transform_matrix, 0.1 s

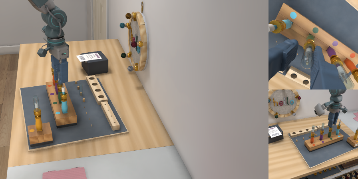R 473 216 168, 0 0 -100, -52 85 0, 28. Base. Camera 625 -1000 822, 11 86 -51, 99 -10 4
matrix: -0.853 -0.522 -0.002 0.473 -0.522 0.853 -0.002 0.216 0.002 -0.001 -1.000 0.168; gripper: 0.028
base: 0.000 0.000 0.000

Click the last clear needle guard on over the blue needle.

matrix: -0.853 -0.522 -0.002 0.472 -0.522 0.853 -0.001 0.216 0.002 0.000 -1.000 0.172
